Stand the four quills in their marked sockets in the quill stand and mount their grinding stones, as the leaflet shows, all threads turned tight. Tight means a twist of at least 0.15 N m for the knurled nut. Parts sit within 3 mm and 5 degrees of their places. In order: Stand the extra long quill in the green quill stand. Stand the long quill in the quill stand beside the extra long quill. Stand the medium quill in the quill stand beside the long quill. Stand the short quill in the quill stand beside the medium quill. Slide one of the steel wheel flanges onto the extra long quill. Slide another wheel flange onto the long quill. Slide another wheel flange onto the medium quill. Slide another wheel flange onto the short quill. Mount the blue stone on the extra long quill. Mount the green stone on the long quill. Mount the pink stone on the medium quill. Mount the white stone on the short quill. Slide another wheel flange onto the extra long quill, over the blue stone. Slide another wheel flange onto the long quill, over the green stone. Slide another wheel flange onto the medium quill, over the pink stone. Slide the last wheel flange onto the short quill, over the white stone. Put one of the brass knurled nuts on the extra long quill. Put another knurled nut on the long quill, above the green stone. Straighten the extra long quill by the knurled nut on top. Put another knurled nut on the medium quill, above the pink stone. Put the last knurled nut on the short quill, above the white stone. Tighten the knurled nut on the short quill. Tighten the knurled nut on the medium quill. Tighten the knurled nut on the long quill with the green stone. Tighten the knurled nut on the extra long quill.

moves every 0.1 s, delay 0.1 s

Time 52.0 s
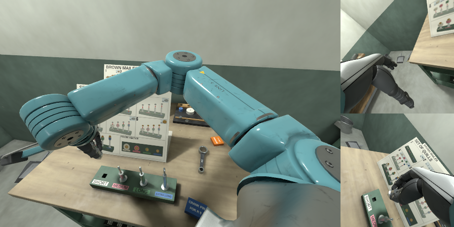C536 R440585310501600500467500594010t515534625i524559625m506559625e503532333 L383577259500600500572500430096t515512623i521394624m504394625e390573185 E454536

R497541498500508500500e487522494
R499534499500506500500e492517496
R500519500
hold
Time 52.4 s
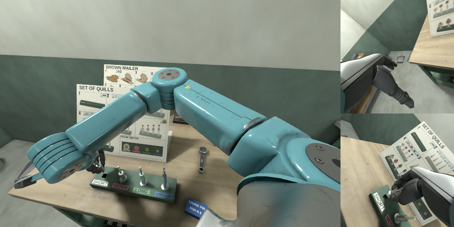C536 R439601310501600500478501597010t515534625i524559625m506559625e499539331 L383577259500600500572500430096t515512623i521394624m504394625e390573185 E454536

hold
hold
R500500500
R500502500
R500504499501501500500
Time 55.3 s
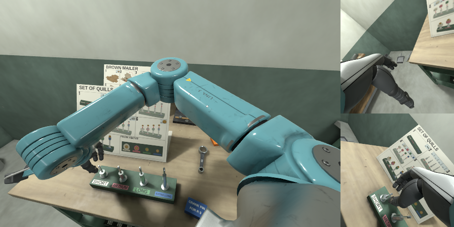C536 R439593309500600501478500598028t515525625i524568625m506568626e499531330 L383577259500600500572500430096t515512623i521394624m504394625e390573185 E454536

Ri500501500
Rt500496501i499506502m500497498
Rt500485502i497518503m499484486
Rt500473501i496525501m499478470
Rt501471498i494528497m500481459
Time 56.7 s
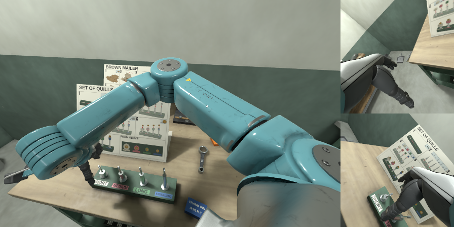C536 R439593309500600501477499597069t515488623i515601625m506543574e500530331 L383577259500600500572500430096t515512623i521394624m504394625e390573185 E454536

R501451502500480500500t500515500i500490500
R501447504500479500500t500513494i500492499
R502444508500479500500t500513486i500491490e530473507 Le500500500
R504445512500479499500t500511484i500489483e533475507
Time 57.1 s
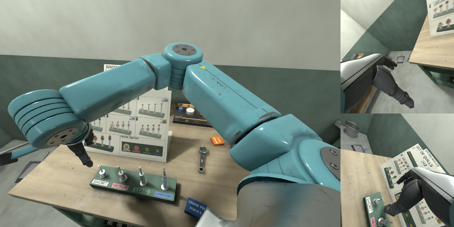C536 R439572311500600501450499586045t516507621i516589625m506543574e511519334 L383576259500600500572500430096t515512623i521394624m504394625e390573185 E454536

R506447519500479500500t500509488i500490484
R508451526500480500500t501511494i501491491
R510457534500481500500t501508499i501494499
R512463540500481500500t500502500i500497499
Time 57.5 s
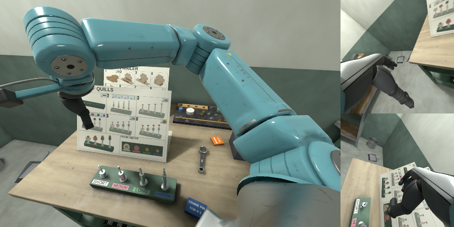C536 R442550320500600501426499568024t516521606i516575608m506543574e526514338 L383577259500600500572500430096t515512623i521394624m504394625e390573185 E454536

R514470545500481500500t500498500i500498500
R515477549500482500500t500500499i500496499
R517484551500484499500t500502500
R519489552500485499500t500503500i500497500e518508504
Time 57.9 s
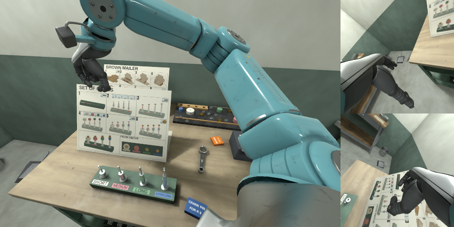C536 R448538339499600500411499546021t517522606i517571608m506543574e537518341 L383577259500600500572500430096t515512623i521394624m504394625e390573185 E454536

R522496551500486500500i500498499e520507503
R526502550501487500500t501505498i501495498m500500497e517512504
R531508547501488500500t500499500i500499500m501500500e517514504
R533514543500488500500t500502500i500497500m501500500e518514503
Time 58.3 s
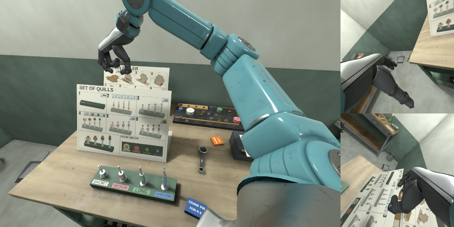C536 R458537361500600500404500527015t517526606i517567606m506543572e545523343 L383577259500600500572500430096t515512623i521394624m504394625e390573185 E454536

R536518539500490500500t500499501i500502501m500500502e521513502
R538523535501491500500
R539527531501492500500
R539531528500493499500
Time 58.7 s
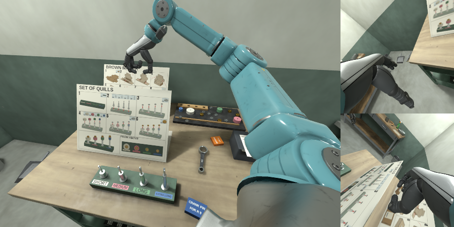C536 R472544375499600500401499514016t517525606i517568607m506543574e552527343 L383576259500600500572500430096t515512623i521394624m504394625e390573185 E454536

R539533524500494499500
R539534521500495499500
R538536520500497500500
R536537519500498500500
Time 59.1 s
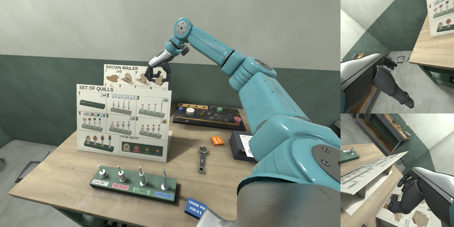C536 R490559387500600500400500504016t517525606i517569607m506543574e563536342 L383576259500600500572500430096t515512623i521394624m504394625e390573185 E454536

R534538517500498500500
R532540516
R529542514
R525543513500500499500e509508496
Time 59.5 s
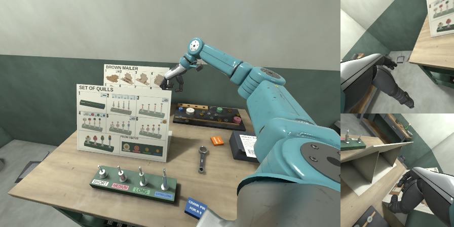C536 R505576394499600500400499502016t517525606i517569607m506543574e570542340 L383576259500600500572500430096t515512623i521394624m504394625e390573185 E454536

R521544510
R516545508500501500500
R511547506500502500500
R507546504
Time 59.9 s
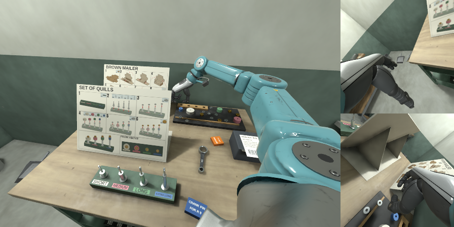C536 R513595398500600500400500503016t517525606i517569607m506543574e571546339 L383576259500600500572500430096t515512623i521394624m504394625e390573185 E454536

R503541502501502500500
R501533500
R500519499
hold
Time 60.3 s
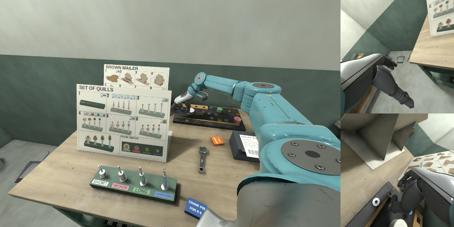C536 R514610399500600500400500505016t517525606i517569607m506543574e571550339 L383576259500600500572500430096t515512623i521394624m504394625e390573185 E454536

hold
hold
R500507501t500503500i500498500
R500514501t500505500i500495500
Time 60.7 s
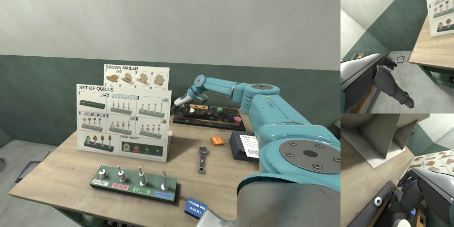C536 R514612399500600500400500505016t517525606i517569607m506543574e571551339 L383576259500600500572500430096t515512623i521394624m504394625e390573185 E454536

R500512500
R500505500t501503500i501495500
Ri501495500
Rt500502500i500495500
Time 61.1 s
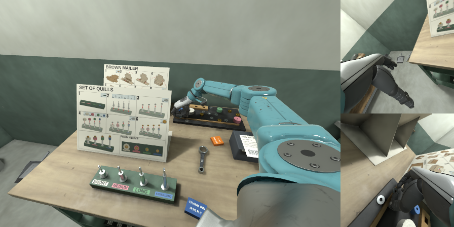C536 R514616399500600500400500505008t518530607i518562608m506543574e569553340 L383576259500600500572500430096t515512623i521394624m504394625e390573185 E454536

Rt500502500i500495500
Rt500499499i500499499
Rt500502498i500498498m500500499
R501499500m500500497
R500489500500496500500t501504499i501496499
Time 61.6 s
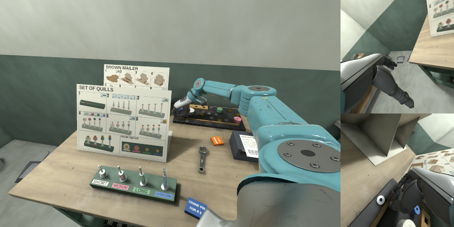C536 R514616399500600500400500505007t518530606i518561607m506543574e570553339 L383576259500600500572500430096t515512623i521394624m504394625e390573185 E454536

R500477498500490500500t500504498i501495498m500500497
R503466491500482500500t500505498i501494498m500500497
R506461482500475499500i501493497m500500497e500485502
R511464470500472499500m500500497e510485498
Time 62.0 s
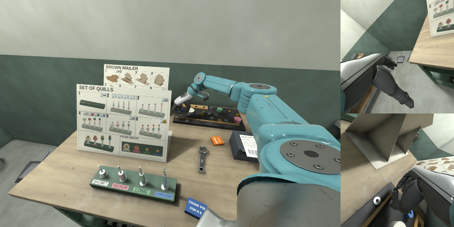C536 R515605397500600501401500486006t518531607i518561608m506543569e569549340 L383576259500600500572500430096t515512623i521394624m504394625e390573185 E454536

R514470461499471500500e519487493
R517477454499472500500t500505497m500500497
R518482449499473500500
R517483447499475500500m500500497
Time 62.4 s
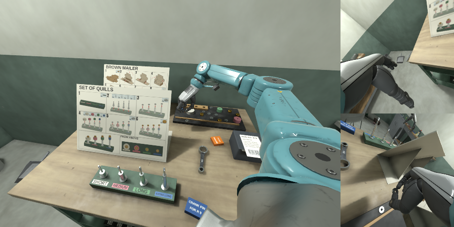C536 R521593380500600501415500448006t518531607i518561608m506544566e580544336 L383576259500600500572500430096t515512623i521394624m504394625e390573185 E454536

R516484446499476500500
R511484446499477499500
R506484445499479499500m500501499
R499482445498481500500
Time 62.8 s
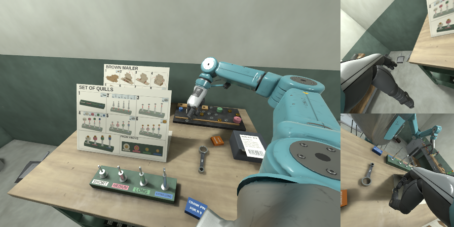C536 R527586357500600502438501422006t518531607i518561608m506544564e590541329 L383576259500600500572500430096t515512623i521394624m504394625e390573185 E454536

R492482445498483500500
R484483447499485500500
R478483449499486500500
R472483452498487500500
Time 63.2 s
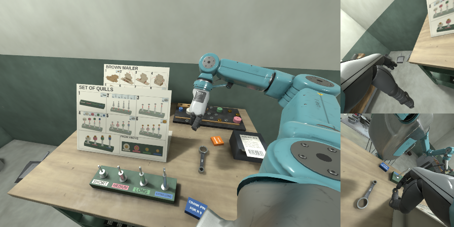C536 R522579335500600501458501409007t518531607i518561608m506544563e591540328 L383576259500600500572500430096t515512623i521394624m504394625e390573185 E454536

R468484454498489500500
R464485456499491500500
R463487458499493500500e462497522
R464492460499494501500
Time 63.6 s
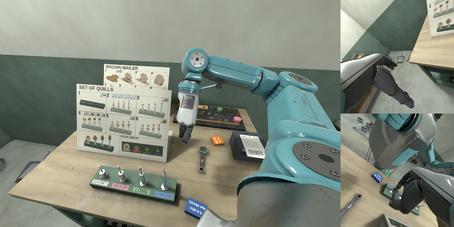C536 R511573318501600501471501404007t518531607i518561608m506544563e581541335 L383576259500600500572500430096t515512623i521394624m504394625e390573185 E454536

R467498462499495501500
R474510469499496500500
R481522478499497500500
R490528488499498501500
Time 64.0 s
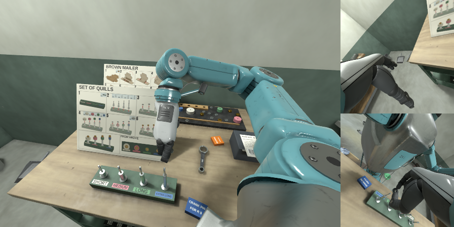C536 R496573302501600501480501402007t518531607i518561608m506544563e563541342 L383576259500600500572500430096t515512623i521394624m504394625e390572185 E454536

R496526496499498501500
R500516499
R500506500t499504498m500501499
Rt499502499i501495498m500501500
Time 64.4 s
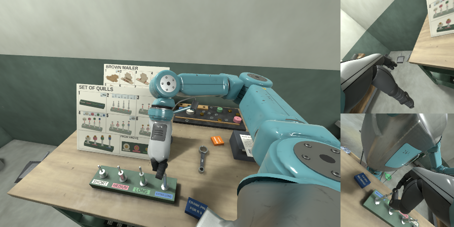C536 R495582300500600500482500402007t518531607i518561608m506545563e563544342 L383576259500600500572500430096t515512623i521394624m504394625e390572185 E454536

Ri501496498m500500502
R500500500m500499503
R500501500
R500503500m500499502
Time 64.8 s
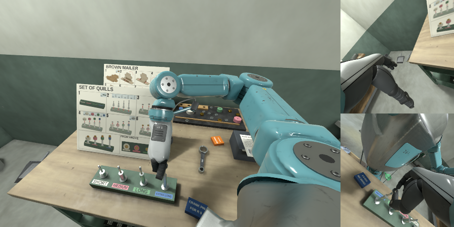C536 R495582300500600500482500402007t517531607i518561608m506544565e563544342 L383576259500600500572500430096t515512623i521394624m504394625e390573185 E454536

R500505500
R500505500
R500505500
R500506500
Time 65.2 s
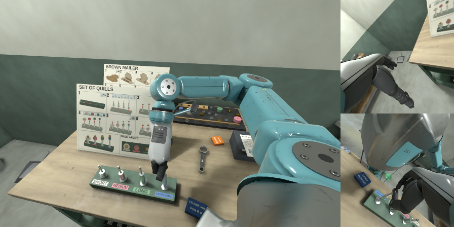C536 R495584300500600500482500402006t517531607i518561608m506544566e563545342 L383576259500600500572500430096t515512623i521394624m504394625e390573185 E454536

R500506500
R500506500
R500506500
R500506500
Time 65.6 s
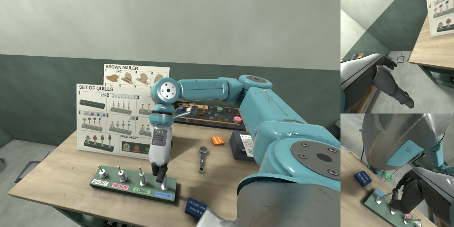C536 R495587300500600500482500402006t517531607i518561608m506544566e563546342 L383576259500600500572500430096t515512623i521394624m504394625e390573185 E454536

R500505500
R500505500
R500506500
R500506500
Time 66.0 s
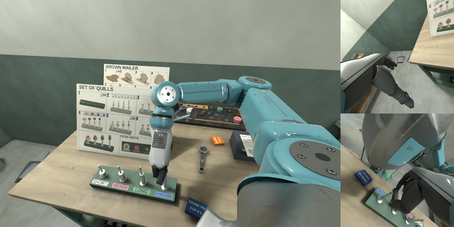C536 R495589300500600500482500402006t517531607i518561608m506544566e563547342 L383576259500600500572500430096t515512623i521394624m504394625e390573185 E454536

R500506500
R500506500
R500506500
R500506500
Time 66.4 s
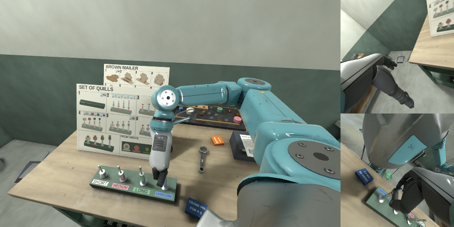C536 R495592300500600500482500402006t517531607i518561608m506544566e563548342 L383576259500600500572500430096t515512623i521394624m504394625e390573185 E454536

R500505500
R500503500
hold
hold
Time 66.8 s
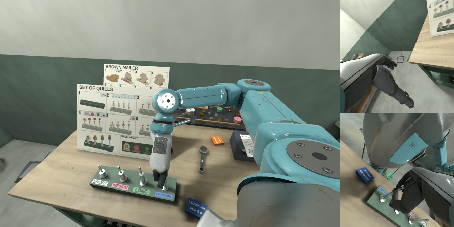C536 R495594300500600500482500402006t517531607i518561608m506544566e564549342 L383576259500600500572500430096t515512623i521394624m504394625e390573185 E454536

R500499500
R500498500t500501499i500499499
R500497500t500499500i500501500
R500493500t500498500
R500481500t500497500i500502500
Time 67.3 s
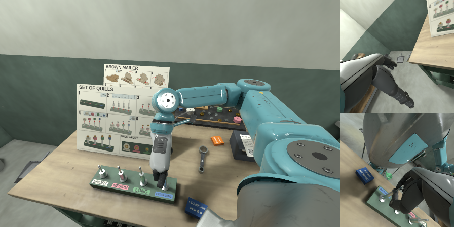C536 R495593300500600500482500402007t517531607i518561608m506544566e564548342 L383576259500600500572500430096t515512623i521394624m504394625e390573185 E454536

R500469500t500494500i499507500m500500503e498486501
R500460501i499507500m500500505
R502458505m500500506
R508464517
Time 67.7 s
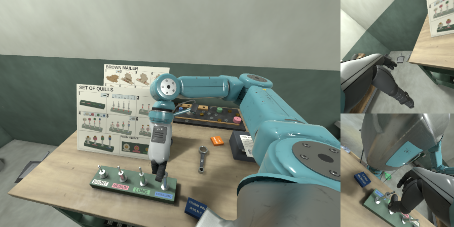C536 R494582300500600500482500402015t517525607i517567608m506543569e563544343 L383576259500600500572500430096t515512623i521394624m504394625e390573185 E454536

R514473530t500500499m500500503
R519486539500501500500
R522499545500504500500
R523508548500513499500i500500499
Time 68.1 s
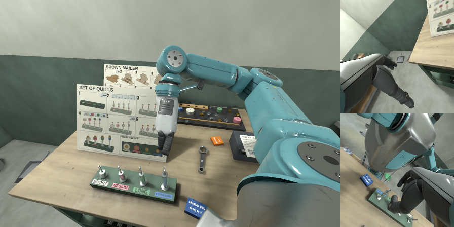C536 R501570313499600500481500402017t517525606i517569608m506543574e571541340 L383577259500600500572500430096t515512623i521394624m504394625e390573185 E454536

R524513549500523499500
R524515548501528499500
R524515548501528500500
R524515548501528500500
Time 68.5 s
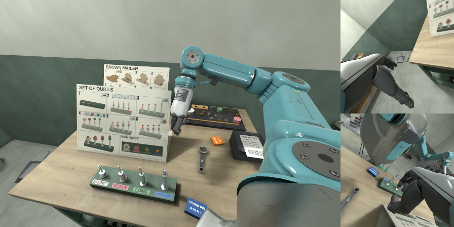C536 R511575334500600499450499414017t517525606i517569607m506543574e585541332 L383577259500600500572500430096t515512623i521394624m504394625e390573185 E454536

R525515548501528500500
R526515547501528499500
R526516546501528499500
R527517545501528500500
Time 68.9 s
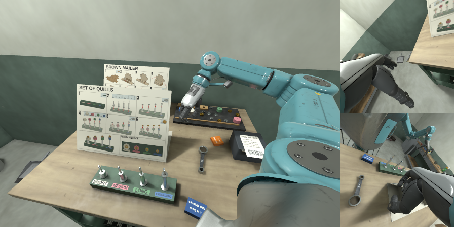C536 R522581354500600499419500441017t517525606i517569607m506543574e593540326 L383577259500600500572500430096t515512623i521394624m504394625e390573185 E454536

R529517544501528500500
R530517543501528500500
R531518541501528500500e507502494
R532519540500529500500
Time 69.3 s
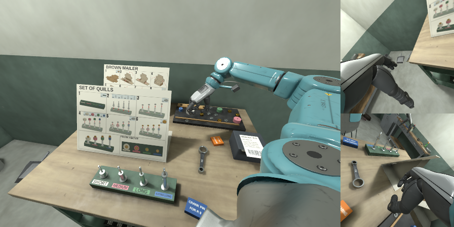C536 R534589373500600500402500479017t517525606i517569607m506543574e597540323 L383576259500600500572500430096t515512623i521394624m504394625e390573185 E454536

R533519539500529500500
R535520536501528500500
R537521534501528499500
R538521534501528499500
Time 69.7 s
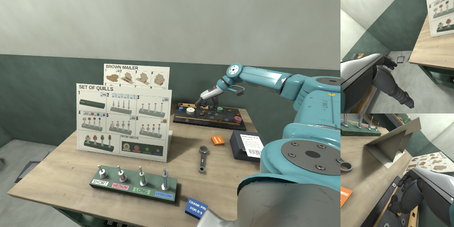C536 R549596389500600499402500521017t517525606i517569607m506543574e598539322 L383576259500600500572500430096t515512623i521394624m504394625e390572185 E454536

R538521533501528500500
R537522531501528500500
R533523528500528500500
R523525521500523500500
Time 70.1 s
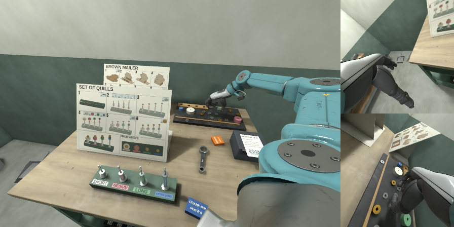C536 R566605402500600500419500558017t517525606i517569607m506543574e596541323 L383576259500600500572500430096t515512623i521394624m504394625e390572185 E454536

R513524512501517500500
R504515505501510500500
hold
hold
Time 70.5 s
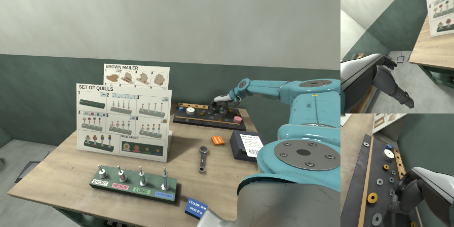C536 R571613407500600500433500575017t517525606i517569607m506543574e595542324 L383576259500600500572500430096t515512623i521394624m504394625e390572185 E454536

hold
hold
hold
R500508500t500505500i500495500
R499514500
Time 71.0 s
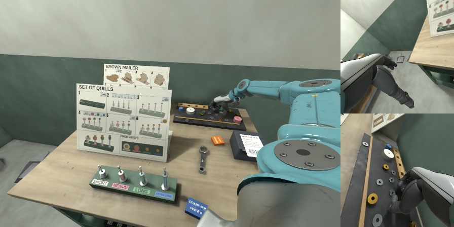C536 R571614407500600500433500574015t517525606i517568607m506543574e595542324 L383576259500600500572500430096t515512623i521394624m504394625e390572185 E454536

R499512500
R500506500t500502500i500495500
Rt500502500
Rt500502500i500495500
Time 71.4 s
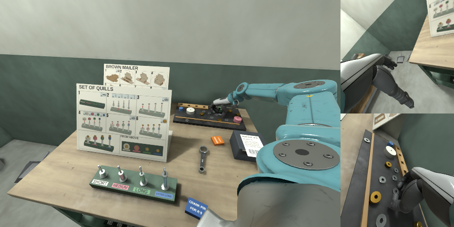C536 R571617407500600500433500574007t517530606i518561608m506543574e594543325 L383576259500600500572500430096t515512623i521394624m504394625e390572185 E454536

Ri500498500
Rt500500499i500498499
Rt501502499i501497498m500500497
R500499500
R498491498500497500500t501504499i501496499m500500497
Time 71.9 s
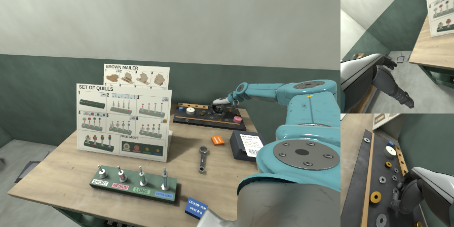C536 R571617407500600500433500574007t518531606i518561608m506543572e594543325 L383576259500600500572500430096t515512623i521394624m504394625e390572185 E454536

R494482494500493500500t500504498i501495498m500500497
R485479483500487500500t500505498i501494498m500500497
R474480471500482500500t500506497i501493497m500500497
R467482464500479500500
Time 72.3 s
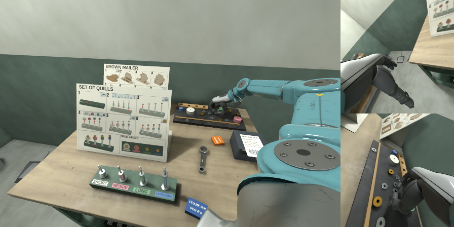C536 R564610400500600500421500562006t518531607i519561608m506544568e598539321 L383576259500600500572500430096t515512623i521394624m504394625e390572185 E454536

R465484461500478500500m500500497
R464485460499478500500
R464486461499478500500m500500497
R464486461499478501500
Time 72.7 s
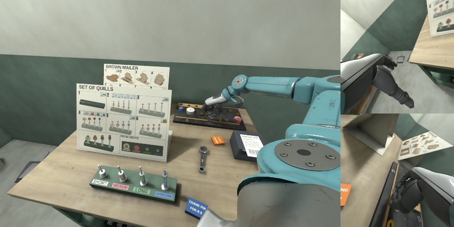C536 R549603384501600501406500534006t518531607i518561608m506544565e602536316 L383576259500600500572500430096t515512623i521394624m504394625e390572185 E454536

R464485461499478501500
R464485461499478500500m500501499
R464485461500478500500
R464486461499478501500
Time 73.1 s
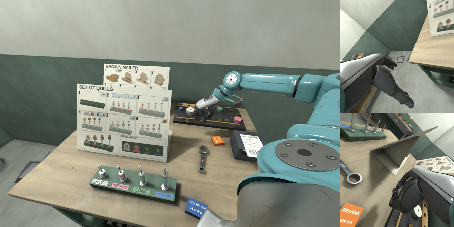C536 R534597367501600501400501502007t518531607i518561608m506544563e603535316 L383576259500600500572500430096t515512623i521394624m504394625e390572185 E454536

R464486461499478501500
R463485461499478500500
R464485461499478500500
R464485461499478500500
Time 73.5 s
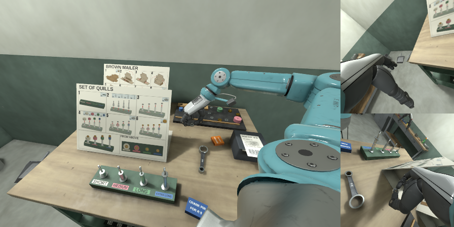C536 R519590350500600500405501470007t518531607i518561608m506545563e599537320 L383576259500600500572500430096t515512623i521394624m504394625e390572185 E454536

R465486461499478500500
R465486461500478500500
R464486461500479501500
R464485461499479501500
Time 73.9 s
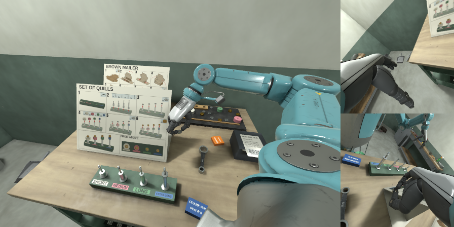C536 R504584333500600501419501441007t518531607i518561608m506545563e589542330 L383576259500600500572500430096t515512623i521394624m504394625e390572185 E454536

R465485462499478500500e457510527
R465486462499478500500
R464486462500479500500
R465490462500479500500
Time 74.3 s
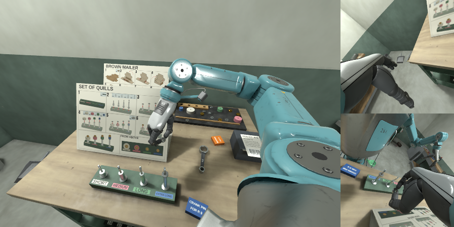C536 R489577317500600500442501419007t518531607i518561608m506545563e569545340 L384575258500600500572500430096t515512623i521394624m504394625e390572185 E454536

R468495464499478500500
R473506470499478500500
R479517477499480501500
R489524487500483501500
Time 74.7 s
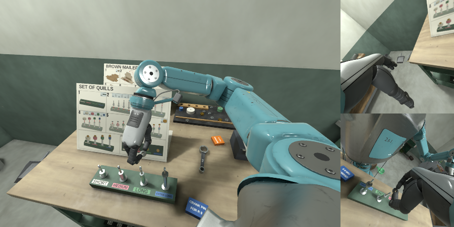C536 R477580304500600500470500405007t518531607i518561609m506545563e547550345 L384575258500600500572500430096t515512623i521394624m504394625e390572185 E454536

R496524496500488501500
R500515500500493500500
hold
R500500500
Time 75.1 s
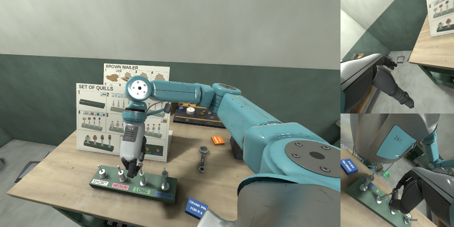C536 R476586303500600500482500402007t518531607i518561609m506545563e544553344 L384575258500600500572500430096t515512623i521394624m504394625e390572185 E454536

hold
R500500500
R500502500
R500503500
R500504500
R500505500
